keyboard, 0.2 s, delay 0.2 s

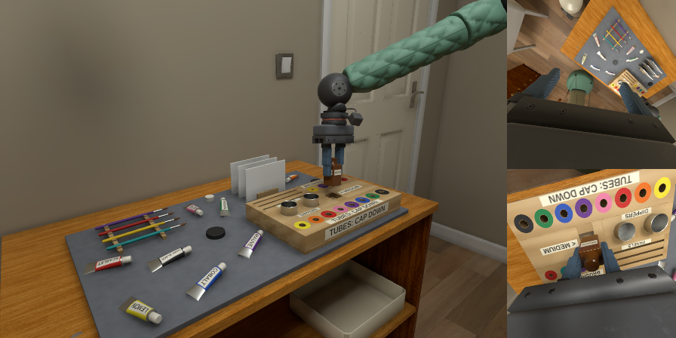R 201 277 815, -3 98 -20, -80 -14 -58, 34. L -305 -222 533, 0 100 0, 45 0 89, 110. Camera 403, -1 31 95, 100 3 0

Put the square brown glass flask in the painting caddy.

R> d1 f1 w1 x34 L> w1
